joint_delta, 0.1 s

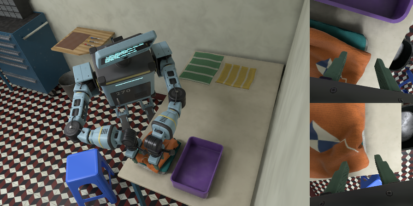R joints 104 24 -83 91 -96 90 -163, 512 -81 881, -6 6 -100, 75 -66 -9, 52. L joints 111 -1 -89 47 -93 93 97, 604 21 898, -8 5 -100, 75 -65 -9, 56. Torso joints 415. Base. Camera 1368 -62 2118, -70 11 -70, 28 95 -13

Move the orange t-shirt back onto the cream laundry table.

R495503498508496496505500 L495475495470497501496500 B500500500
